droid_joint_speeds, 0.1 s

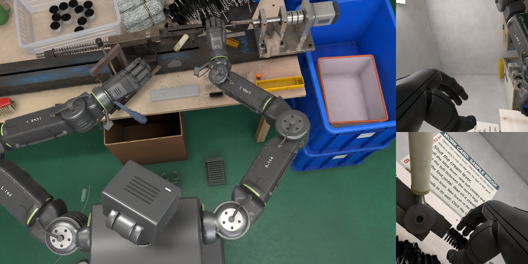R joints 92 45 -105 90 -19 -45 113, 745 -222 926, 84 4 -55, 55 2 84, 32, tips 13 17 104, 18 62 105, 3 61 105, -11 62 102, -23 64 92. L joints 109 51 -81 130 39 -29 24, 486 -19 1125, 84 -38 -39, 13 84 -53, 26, tips 13 -20 104, 18 -58 105, 4 -59 105, -10 -59 102, -23 -61 92. Torso joints 557. Base. Camera -9 -175 1983, 34 2 -94, -7 -100 -4

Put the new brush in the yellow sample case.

[0.00, 0.00, 0.00, 0.00, 0.00, 0.00, 0.00, 0.62, 0.004, 0.018, -0.003, 0.000, -0.010, -0.001, 0.000, -0.011, 0.005, 0.000, -0.015, 0.000, 0.000, -0.014, 0.000, 0.00, 0.00, 0.00, 0.00, 0.00, 0.00, 0.00, 0.69, 0.000, 0.000, 0.000, 0.000, 0.000, 0.000, 0.000, 0.000, 0.000, 0.000, 0.000, 0.000, 0.000, 0.000, 0.000, 0.000, 0.000, 0.000, 0.00]
